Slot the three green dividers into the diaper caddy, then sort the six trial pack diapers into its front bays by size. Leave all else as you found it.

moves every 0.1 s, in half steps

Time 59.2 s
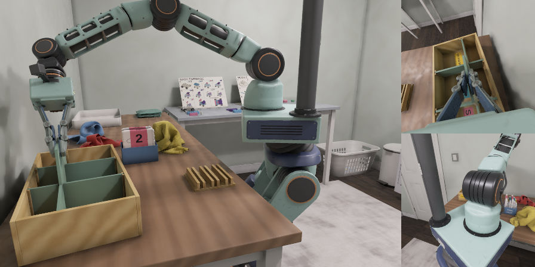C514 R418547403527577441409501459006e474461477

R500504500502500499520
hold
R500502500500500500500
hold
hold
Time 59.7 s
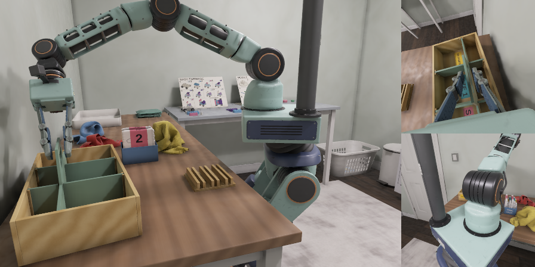C514 R418548403527577442409501459026e474462477

hold
R500488500
R500470500
R500452500
R500438500
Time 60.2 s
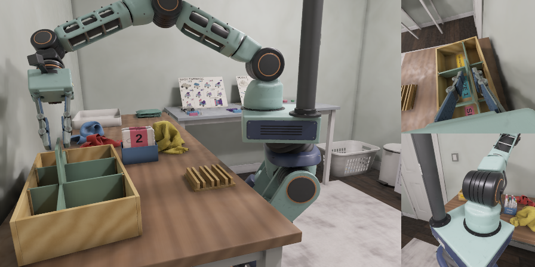C514 R418542403527577442409501459026e475459477

R500440500
R500456500
R500474500
hold
hold
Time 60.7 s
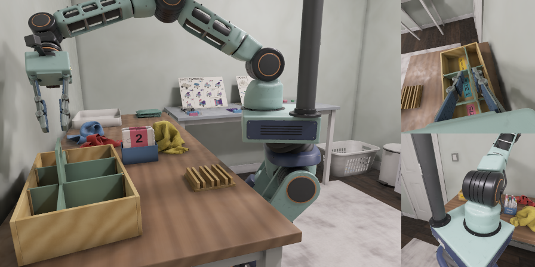C514 R418532404527577442409501459026e478455477

hold
hold
B499500500
B494502500
B486506500
B476510500
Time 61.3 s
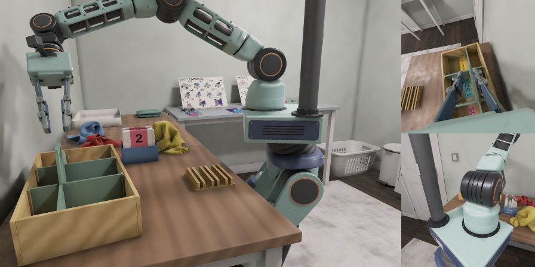C514 R420532402527577442409501459026e480455476

B466514500
B458517500
B451520500
B446522501
R502498499 B442524501
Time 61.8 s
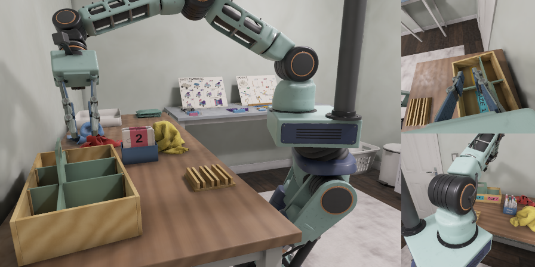C514 R443532389527577442409501459026e502455463

B439525500
B438526500
B440525500
B443523500
B447521500
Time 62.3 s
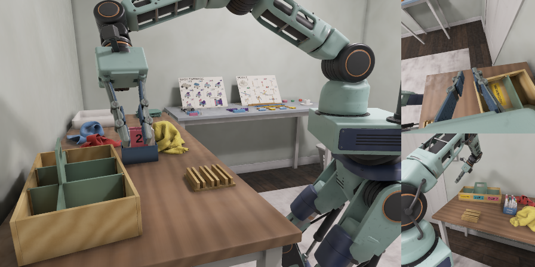C514 R471532373527577442409501459026e533455445

B454519501
B461516500
B469513500
B478509500
B487505500
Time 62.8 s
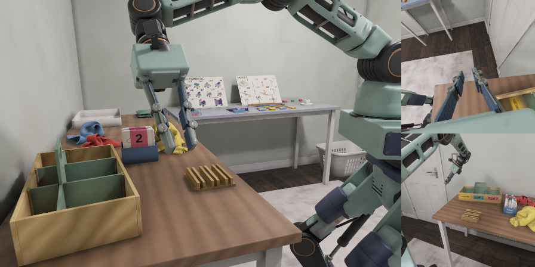C514 R493532360527577442409501459026e552455434

hold
hold
hold
hold
hold
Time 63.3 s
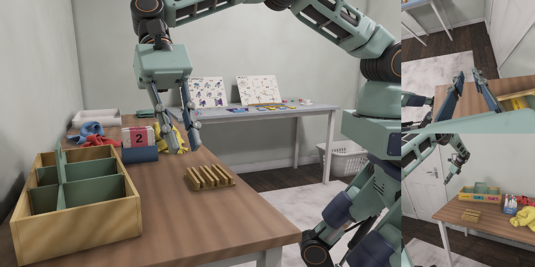C514 R493532360527577442409501459026e553455434

R494500523500510500500
R487502549500520500500
R480500575497528499500
R477500585497532499500
R475500593497534499500
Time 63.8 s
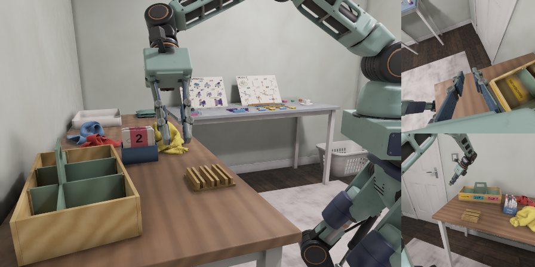C514 R489532377513576436402501481026e557448444

R475500596498536501500
R475502596498536501500
R475502593497536499500
R475502596497538499500
R475500596500538500500
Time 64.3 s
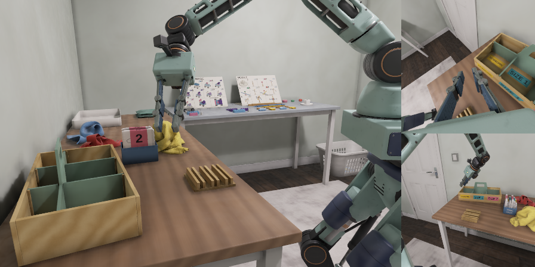C514 R483532400492574433401501512026e566440458

R475500596500536500500
R475502593498534501500e523486523
R474502594498536501500
R475500593498536501500
R475502596498538501500
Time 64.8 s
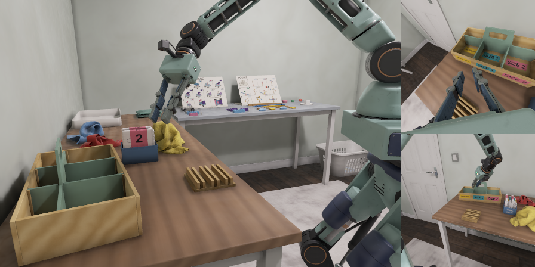C514 R475533428467573440412501548026e572436465

R475502596498536501500
R475500596498536501500
R475502593499536503500
R475502593499538503500
R475500596499538503500
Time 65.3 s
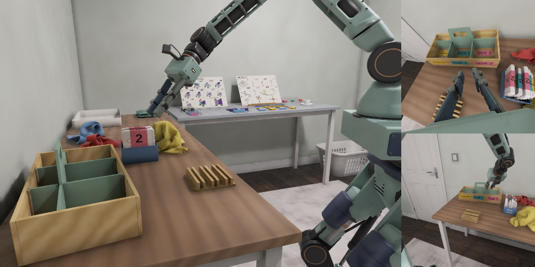C514 R468533454447571454435500576026e577435471

R475500596498536501500
R476502595498536501500
R476502590501536502500
R478500586501532502500
R484500566501526502500
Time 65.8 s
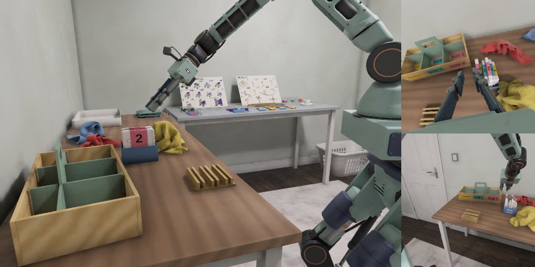C514 R461534479435571472462501592026e577436475

R489500545501518502500
R494498521501510502500
R497500507
hold
hold
R481512493500502500500
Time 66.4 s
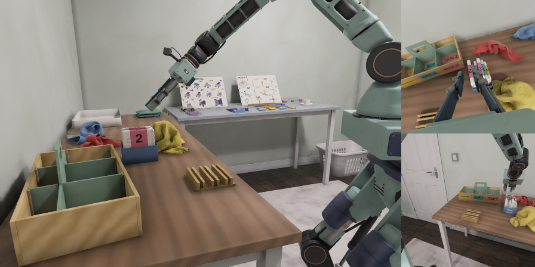C514 R460534483433570477468500595026e577436476

R461528488500506500500
R451548484500506500500e455536494
R455554487500506500500
R472554490
R491548497501504502500
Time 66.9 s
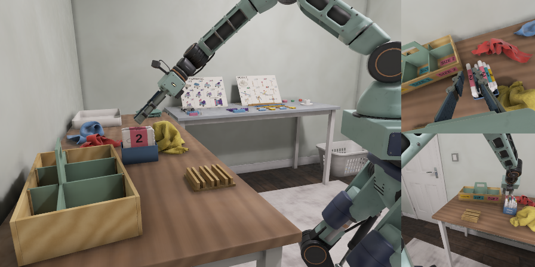C514 R450546480432571480472500596026e567445475

R501536502
R500526500
R499514498
hold
hold
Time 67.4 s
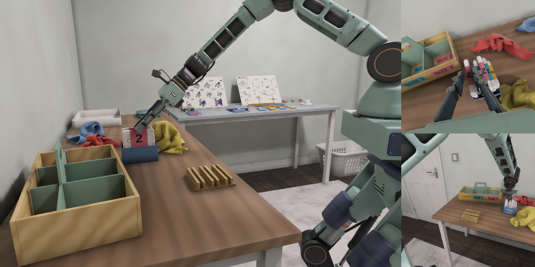C514 R450552480431570481473500596026e566449479

hold
R500500500499500498484
hold
hold
hold
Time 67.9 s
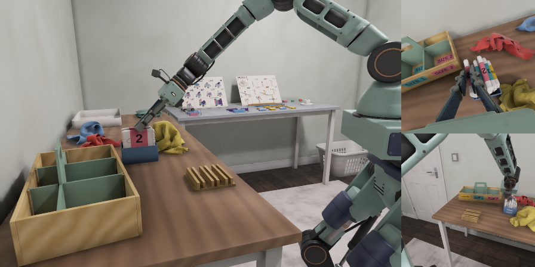C514 R450552480432570481473500596012e566449478

R500496500501500502497
R500480500
R501460502
R500440500
R500426500
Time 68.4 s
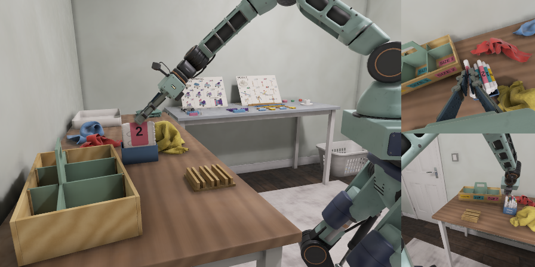C514 R450543480431570481473500596006e568444475

R501410497
R501396497
R495392489499498498500
R487402477
R473434448500496500500
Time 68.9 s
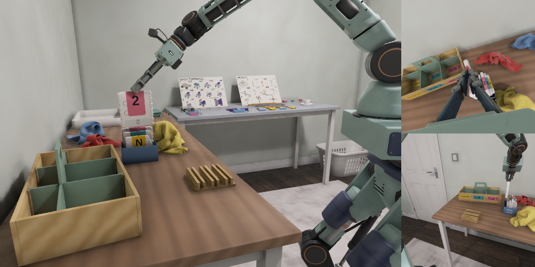C514 R449519478432570480472500596006e574435465

R460466421501492502500
R452494405500490500500
R450510403500492500500
R449516402499492503500e461530459
R450516403499492503500
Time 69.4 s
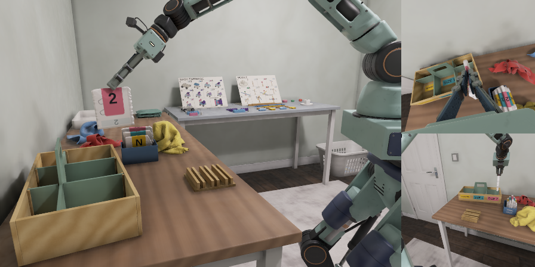C514 R436514453433570475465500594006e566439454

R453514407500492500500
R455512414500492500500
R466510434501494502500
R477508455499496503500
R490502478
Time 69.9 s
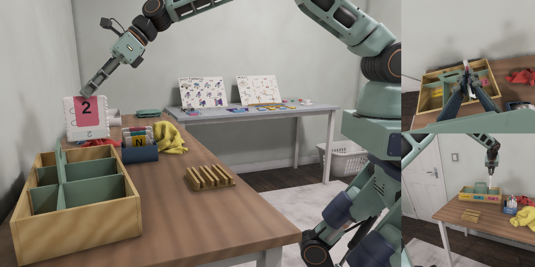C514 R426518433435570471459499591006e557448446

hold
R500498500
hold
hold
hold
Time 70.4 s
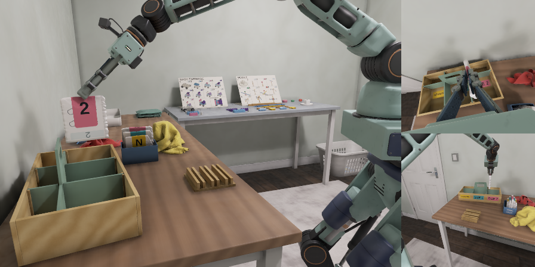C514 R426518432435570471459500591006e557449446

hold
R499500503
hold
hold
hold
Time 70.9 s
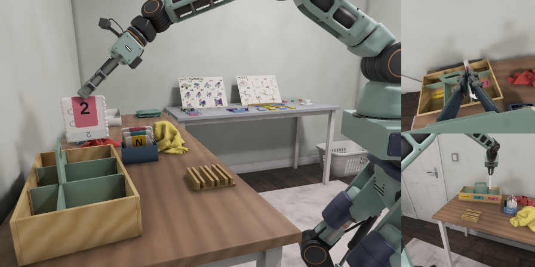C514 R426518432435570471459500591006e557449446

hold
hold
hold
hold
hold
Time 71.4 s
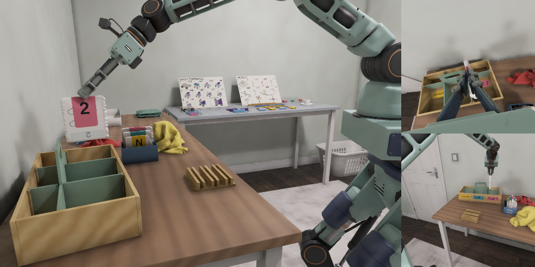C514 R426518432435570471459500591006e557449446

R499524498
R499550498
R497574499
R499586498
R498588497
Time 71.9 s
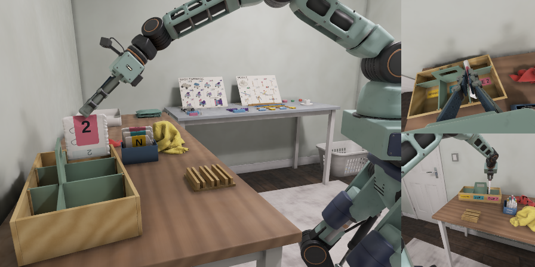C514 R425532432435570471459500591006e554453448

R499584498
R499568498
R500550500
R503534493
R505526489502500499500
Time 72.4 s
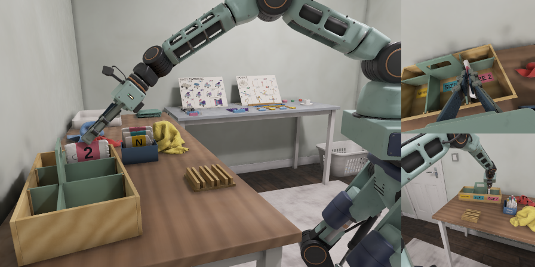C514 R425549431435570471459500591006e550461451

R508516483
R510506479
R507500486
hold
hold
